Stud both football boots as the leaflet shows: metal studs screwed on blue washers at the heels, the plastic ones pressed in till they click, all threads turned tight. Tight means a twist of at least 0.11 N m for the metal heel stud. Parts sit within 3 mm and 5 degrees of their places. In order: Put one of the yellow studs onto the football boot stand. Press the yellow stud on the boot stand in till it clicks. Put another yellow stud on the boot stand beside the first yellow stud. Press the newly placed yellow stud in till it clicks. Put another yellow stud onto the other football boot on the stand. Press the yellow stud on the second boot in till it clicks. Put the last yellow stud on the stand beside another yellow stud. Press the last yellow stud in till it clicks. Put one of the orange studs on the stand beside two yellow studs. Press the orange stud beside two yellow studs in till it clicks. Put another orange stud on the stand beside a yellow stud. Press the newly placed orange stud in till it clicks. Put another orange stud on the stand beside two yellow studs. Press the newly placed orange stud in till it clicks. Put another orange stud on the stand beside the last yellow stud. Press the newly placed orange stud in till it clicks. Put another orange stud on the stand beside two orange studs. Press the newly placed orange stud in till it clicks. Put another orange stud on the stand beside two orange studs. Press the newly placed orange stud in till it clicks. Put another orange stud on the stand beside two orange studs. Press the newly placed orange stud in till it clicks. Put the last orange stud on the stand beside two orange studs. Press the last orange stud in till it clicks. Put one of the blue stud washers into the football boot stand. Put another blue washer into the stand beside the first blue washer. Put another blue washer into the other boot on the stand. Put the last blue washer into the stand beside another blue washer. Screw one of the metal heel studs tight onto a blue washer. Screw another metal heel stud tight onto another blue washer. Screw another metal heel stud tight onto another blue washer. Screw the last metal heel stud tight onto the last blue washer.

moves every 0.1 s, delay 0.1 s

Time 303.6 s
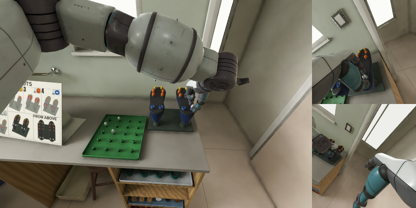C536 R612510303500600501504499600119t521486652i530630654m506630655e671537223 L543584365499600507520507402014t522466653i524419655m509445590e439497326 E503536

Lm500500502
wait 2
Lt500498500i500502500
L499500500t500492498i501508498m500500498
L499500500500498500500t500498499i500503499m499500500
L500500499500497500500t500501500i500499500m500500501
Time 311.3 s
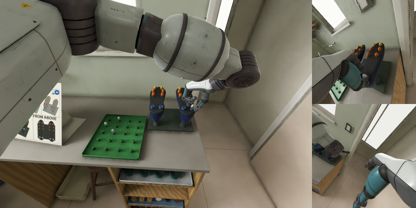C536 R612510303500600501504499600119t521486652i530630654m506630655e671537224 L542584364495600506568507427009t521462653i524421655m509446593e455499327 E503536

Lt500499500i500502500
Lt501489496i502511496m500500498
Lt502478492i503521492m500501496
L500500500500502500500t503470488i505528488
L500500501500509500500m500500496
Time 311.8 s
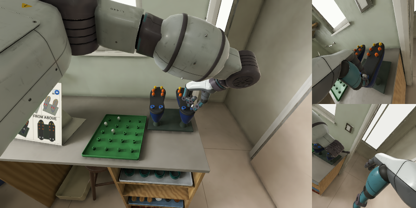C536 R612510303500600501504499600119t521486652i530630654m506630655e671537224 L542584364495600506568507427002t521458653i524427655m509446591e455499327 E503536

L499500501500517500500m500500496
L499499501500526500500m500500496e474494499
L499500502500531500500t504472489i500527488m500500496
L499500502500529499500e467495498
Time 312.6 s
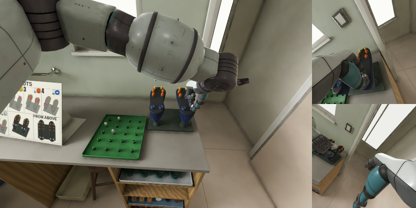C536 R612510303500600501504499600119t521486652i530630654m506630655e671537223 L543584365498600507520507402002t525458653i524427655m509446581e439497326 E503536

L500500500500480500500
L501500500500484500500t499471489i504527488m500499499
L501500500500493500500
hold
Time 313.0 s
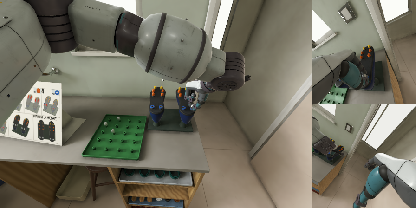C536 R612510303500600501504499600119t521486652i530630654m506630655e671537223 L542584365497600506538507408002t523458653i526427655m509445580e444498327 E503536

L499500500
Lt501478493i502521492
Lt500493498i500507498
Lt500501500i500499500
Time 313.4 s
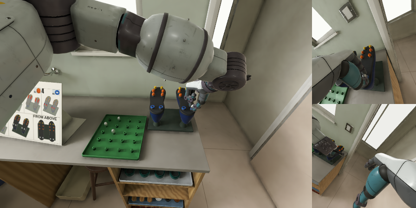C536 R612510303500600501504499600119t521486652i530630654m506630655e671537223 L542584365498600507539507408002t523458653i526427655m509444579e445498327 E503536

hold
Li501500500
Lt500500499i500499500
Lt500502500i500497500
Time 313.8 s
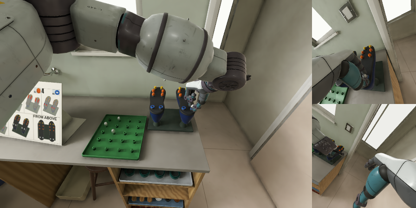C536 R612510303500600501504499600119t521486652i530630654m506630655e671537223 L542584365497600507539507408006t523460653i526425655m509444579e445498327 E503536

Lt499506500i499494500m500501504
Lt499506500i498495500m500500507
Lt499503500m500500507
Lm500500507
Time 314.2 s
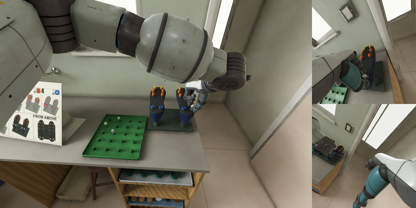C536 R612510303500600501504499600119t521486652i530630654m506630655e671537223 L542584365497600507539507408013t522465653i525420655m509445583e445498327 E503536

Lm500501506
Li499500500m500501505
Lm500500502
Lm500500502
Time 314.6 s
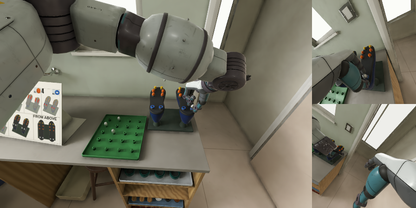C536 R612510303500600501504499600119t521486652i530630654m506630655e671537223 L542584365497600507539507408013t522466653i523419655m509446591e445498327 E503536

hold
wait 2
L500493500t500502500i500498499e500493497
L499486501
L492480502500502500500i500498500
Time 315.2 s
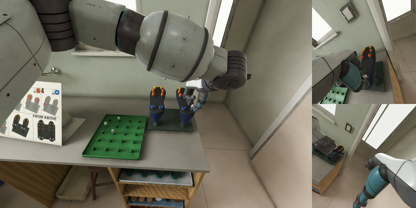C536 R612510303500600501504499600119t521486652i530630654m506630655e671537223 L542582365497600507539507408015t522466653i523418655m509446593e445497326 E503536

L482479503500504500500
L466483506500508500500e457490493
L454490509499512500500e441493490
L446496511499516500500e430499487
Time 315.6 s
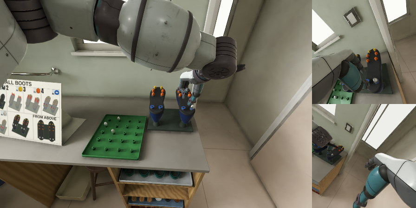C536 R612510303500600501504499600119t521486652i530630654m506630655e671537224 L533575367497600507531507405017t522468653i523416655m509446593e434493324 E503536

L444499511499519500500e425507484
L445499511499521500500e423510479
L445499511499523500500e424513474
L445499511499524500500e426516470
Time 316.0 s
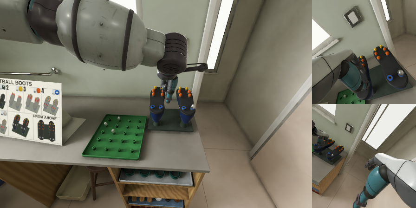C536 R612510303500600501504499600119t521486652i530630654m506630655e671537223 L510574371499600506503506400017t522468653i523416655m509446593e405494317 E503536

L444499511498525500500e429518466
L444499510498525500500e435520464
L444500511499526500500e441523463
L446506511499526500500e450525466
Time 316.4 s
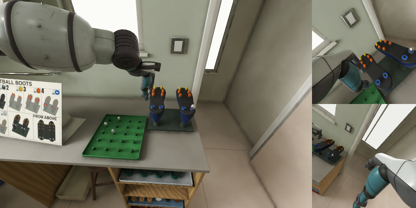C536 R612510303500600501504499600119t521486652i530630654m506630655e671537223 L490574375500600505472505404017t522468653i523416655m509446593e377501304 E503536

L447514511498525499500e459526470
L452524511498525499500
L457533510498524500500
L462540508498523500500
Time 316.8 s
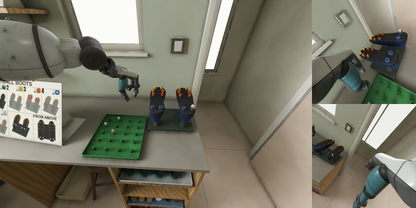C536 R612510303500600501504499600119t521486652i530630654m506630655e671537223 L467581379501600504436504423017t522468653i523416655m509446593e359511291 E503536

L464542508498521500500
L466543507499519500500e490530495
Re500500500 L469540506499516500500e494525497
L476535504499512500500e497520499
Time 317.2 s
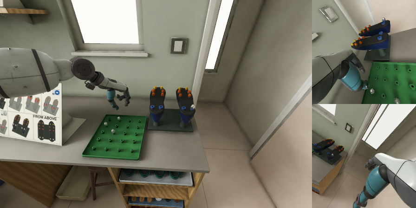C536 R612510303500600501505499600119t521486652i530630654m506630655e671537223 L452598382502600502416502445017t522468653i523416655m509446593e352526287 E503536

L483530503500508500500e499517501
L492523503500505500500
L497519501
L500512500
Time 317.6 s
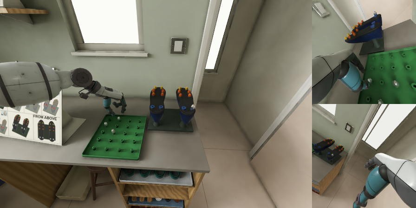C536 R612510303500600501504499600119t521486652i530630654m506630655e671537223 L446608383502600501411502454017t522468653i523416655m509446593e351532287 E503536

L500508499
L500504500
hold
hold
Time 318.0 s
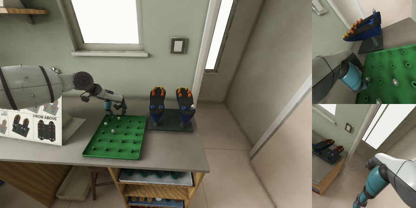C536 R612510303500600501504499600119t521486652i530630654m506630655e671537223 L446612383502600501411502454017t522468653i523416655m509446593e352534288 E503536

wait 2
L499507500500502500500t500498500i500502500
L498513500500503500500t500491498i501509498m500500498
L499516500500503500500t500497500i500503500m499500500
L500513500500503500500t500501500i500499500
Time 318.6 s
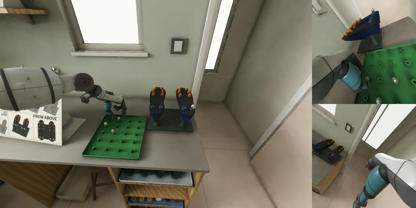C536 R612510303500600501504499600119t521486652i530630654m506630655e671537224 L446615384502600501410502456012t522465653i523420655m509446593e352536288 E503536

L500509500m500500501
L500506500500501500500
L500503500
Le500497500
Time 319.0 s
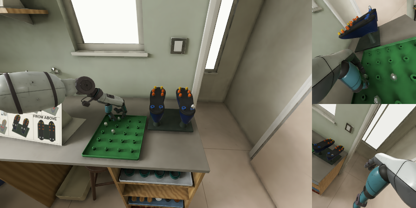C536 R612510303500600501504499600119t521486652i530630654m506630655e671537223 L446619383502600501409502459013t522465653i523419655m509446593e353538289 E503536

hold
hold
hold
Lt500499500
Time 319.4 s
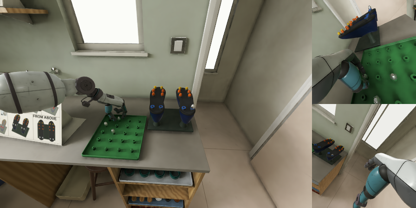C536 R612510303500600501504499600119t521486652i530630654m506630655e671537224 L446619383502600501409502459013t521466653i523419655m509446593e353537289 E503536

L500500500t500496500i500504500
L500499500
Lt500496500i500504500
Lt500497500i501504500
Lt500497500i501504500
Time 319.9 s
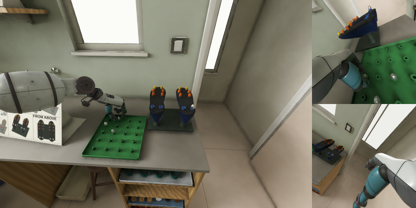C536 R612510303500600501504499600119t521486652i530630654m506630655e671537224 L446619383502600501409502459007t522461653i523423655m509446593e353537289 E503536

Lt499497500i500504500
Lt500501500i499500500
Lt501494498i501506498m500500498
Lt501487496i502513495m500501496
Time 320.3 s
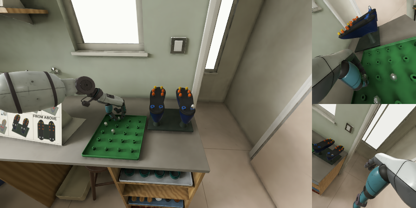C536 R612510303500600501504499600119t521486652i530630654m506630655e671537224 L446619383502600501409502459005t521460653i524425655m509446593e353537289 E503536

Lt502482495i503517494
Lm500500496
Lm500500496
Lm500500496
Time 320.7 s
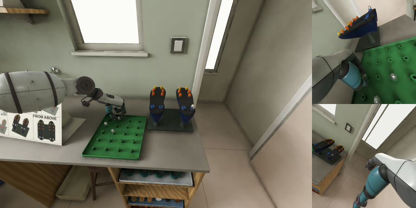C536 R612510303500600501504499600119t521486652i530630654m506630655e671537224 L446619383502600501409502459002t521458653i524427654m509446588e353537289 E503536

Lm500500496
hold
Lm500500496
L500496500
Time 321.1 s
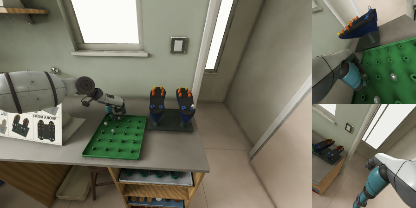C536 R612510303500600501504499600119t521486652i530630654m506630655e671537224 L446619383502600501409502459002t521458653i524427654m509446583e353537289 E503536

L500492500m500499497
L501485500
L502480499500499500500
L508469498500493500500t503484495m500499498e498481496
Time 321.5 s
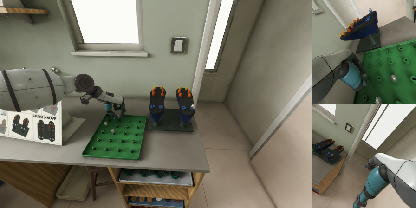C536 R612510303500600501504499600119t521486652i530630654m506630655e671537224 L446615383502600501409502459002t521458653i524427654m509445580e352536289 E503536

L514461497500487500500
L522456496500481500500
L527459494500477500500
L529460494501474500500e508466502
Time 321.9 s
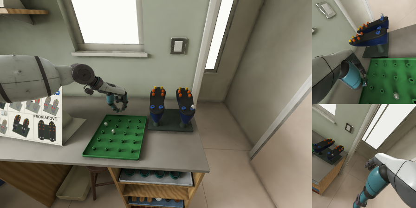C536 R612510303500600501505499600119t521486652i530630654m506630655e671537223 L452600382502600501419502441003t521458653i524427654m509444578e352528287 E503536

L528463494501473500500e511469505
L528464494500472500500e511484509
L530464494500470500500e515494516
L533465493500467500500e525490524
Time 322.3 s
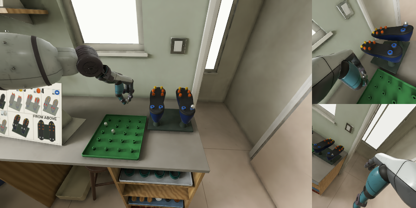C536 R612510303500600501504499600119t521486652i530630654m506630655e671537224 L462586380501600502444502417003t521458653i524427654m509444578e355517289 E503536

L540472492500465501500e536478531
L546480491500464501500e549473538
L550490490500464501500e561472542
L551497490500464501500e570476543
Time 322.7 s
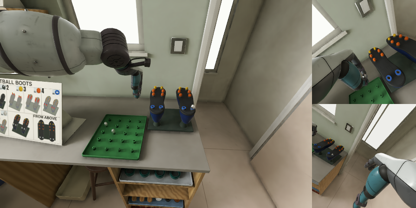C536 R612510303500600501504499600119t521486652i530630654m506630655e671537224 L480573376501600502496502400003t521458653i524427654m509444578e369510301 E503536

L551501489500465501500e576480541
L550503489499466501500e580479535
L552502489499466501500e587479530
L556502487499466502500e591488527
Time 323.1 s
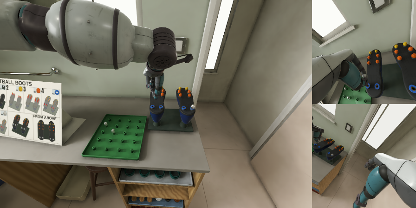C536 R612510303500600500504499600119t521486652i530630654m506630655e671537224 L501573372501600502544501410003t521458653i524427654m509444578e398500316 E503536

L559502486499468502500e591490520
L558504487499471501500e588486510
L549505489499477501500e573492505
L538508491500483501500e555503504
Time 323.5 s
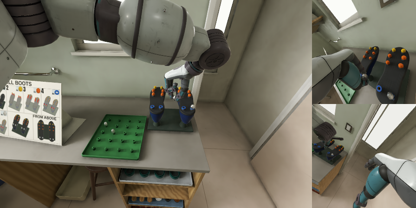C536 R612510303500600500505500600119t521486652i530630654m506630655e671537224 L521574368500600502576501435003t521458653i524427654m509444578e433495324 E503536

L523513494500490500500e534511505
L512516497499495500500e517511504
L503514500e507508503
L501511500
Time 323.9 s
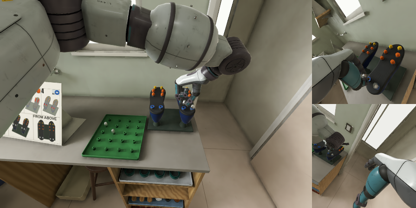C536 R612510303500600501504499600119t521486652i530630654m506630655e671537224 L533579365498600501586502449003t521458653i524427654m509444578e449497326 E503536

L500505500
hold
Lt504484495
hold
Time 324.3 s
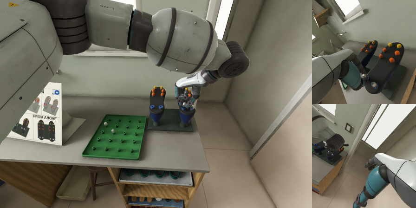C536 R612510303500600501504499600119t521486652i530630654m506630655e671537224 L533581365498600501586502449003t521458653i524427654m509444578e450499327 E503536

hold
L500502500
L500503500
L500504500
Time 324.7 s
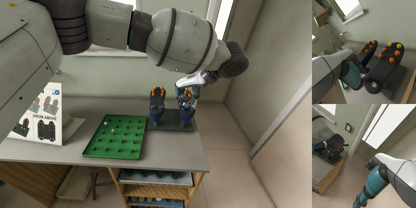C536 R612510303500600501504499600119t521486652i530630654m506630655e671537224 L533582365499600501586502449003t522458653i524427654m509444578e450499327 E503536

L500504500
L500505500
L500505500
hold
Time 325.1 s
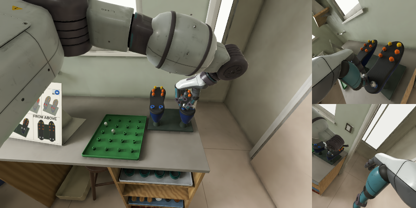C536 R612510303500600501504499600119t521486652i530630654m506630655e671537224 L533584365498600501586502449003t522458653i524427654m509444578e450500327 E503536

hold
hold
L499501501500514500500t503482494
L499500501500530500500i503517494e475491497
L499500502500545500500t504481494
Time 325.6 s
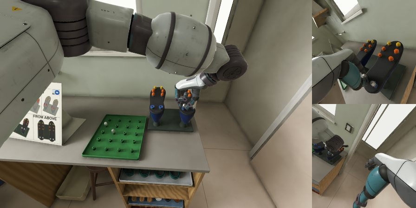C536 R612510303500600501504499600119t521486652i530630654m506630655e671537224 L533584365498600501582502443003t522458653i524427654m509444578e448500327 E503536

L499501503500554499500e447493494
L499501503500559499500
L500501503500560499500e435507492
L500501503500556498500e440511491
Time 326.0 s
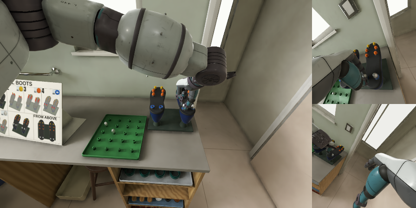C536 R612510303500600501504499600119t521486652i530630654m506630655e671537224 L533584366498600501524502403003t522458653i525427654m509444578e430497325 E503536

L500501502500551498500
L501501502500546498500e457514492
L501501502500540498500e472508493
L501501502499535498500
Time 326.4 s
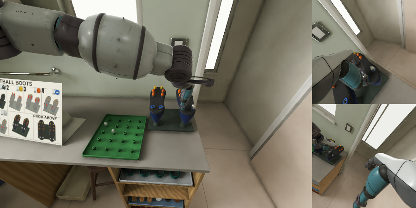C536 R612510303500600501504499600119t521486652i530630654m506630655e671537224 L533584366499600502452501412003t522458653i525427654m509444578e409501322 E503536

L501501502499533499500
L501501502499532499500e487519501
L502501501499532499500
L502501501499531499500e490550509
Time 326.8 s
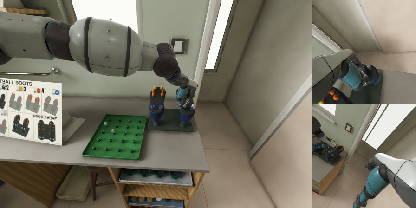C536 R612510303500600501504499600119t521486652i530630654m506630655e671537224 L533583367500600502417501445003t523458653i525427654m509444578e403506321 E503536

L502502500499531499500e495559512
L501502500499534499500
L502502500499537500500
L502502500499538500500
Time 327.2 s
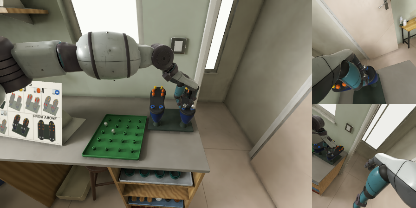C536 R612510303500600501504499600119t521486652i530630654m506630655e671537224 L534583367502600501401502487003t523458653i525427654m509444578e401525324 E503536

L502502499499542500500e532526513
L502502499499546501500
L502502498499551501500e554514515
L502502498499556501500
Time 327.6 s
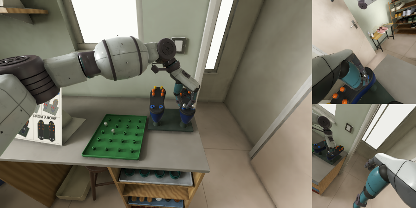C536 R612510303500600501504499600119t521486652i530630654m506630655e671537224 L534583367502600501411502545002t523458653i525427654m509444578e413536329 E503536

L502502497499555502500e564497510
L501502497499547502500e556489507
L501501498499533502500
L500501498500517502500
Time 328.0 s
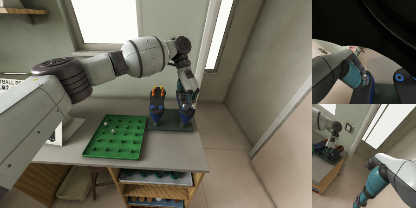C536 R612510303500600501504499600119t521486652i530630654m506630655e671537224 L534584366502600499464502593003t523458653i525427654m509444578e435537334 E503536

hold
hold
hold
hold
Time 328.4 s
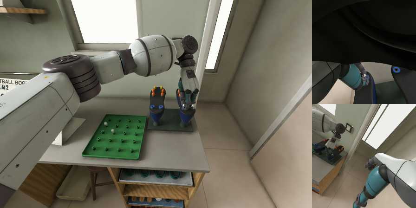C536 R612510303500600501504499600119t521486652i530630654m506630655e671537224 L534583366501600499478501598003t523458653i525427654m509444578e441536334 E503536

Lt502489497i501510497
Lt500499500i500501500
Lt500501500i500499500
hold
